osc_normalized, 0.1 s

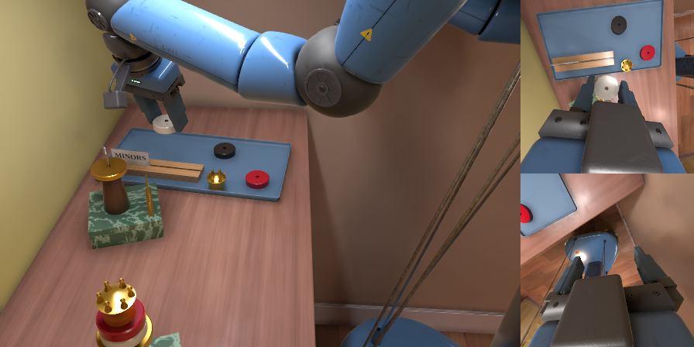R 324 -225 147, 8 0 -100, 0 -100 0, 94. L 564 76 162, -2 -34 -94, -100 9 -1, 45. Camera 152 677 561, 30 -75 -58, -93 -38 1

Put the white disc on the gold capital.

[0.000, 0.000, 0.000, 0.000, 0.000, 0.000, -1.00, 0.051, 0.114, 0.053, 0.000, 0.000, 0.000, 0.32]
